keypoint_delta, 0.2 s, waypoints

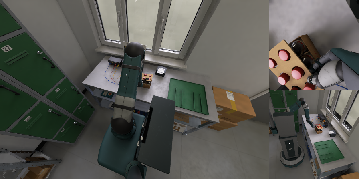R 73 741 667, 12 22 97, 8 97 -23, 0, tips 15 42 124, 24 54 125, 6 55 125. Base. Head -72 54. Camera 1606, 0 81 58, 100 0 0

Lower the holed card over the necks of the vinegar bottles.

R500508500500500500500500500t503521491i497488495m500491495 B500500500
